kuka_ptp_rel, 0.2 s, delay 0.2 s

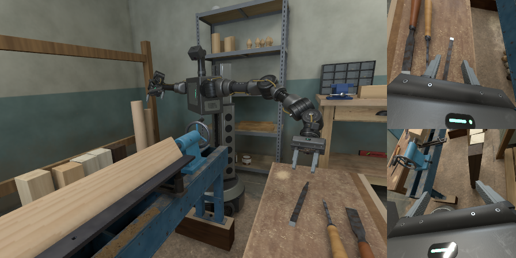R joints 94 41 -61 141 -64 -4 -43, 421 -59 969, 29 74 -61, 88 -45 -13, 110. L joints 83 121 -127 47 -2 42 -86, 22 965 756, 58 41 -71, 57 -82 0, 50. Torso joints 546. Camera 589 1488 1082, -28 -93 -23, -95 30 -6

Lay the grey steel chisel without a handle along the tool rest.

R: PTP_REL {A1 0.11, A2 0.07, A3 -0.10, A4 0.05, A5 0.10, A6 0.02, A7 0.03}
L: PTP_REL {A1 0.11, A2 0.02, A3 0.22, A4 -0.09, A5 -0.41, A6 0.07, A7 -0.33}
SET_torso({t1 -19.9})
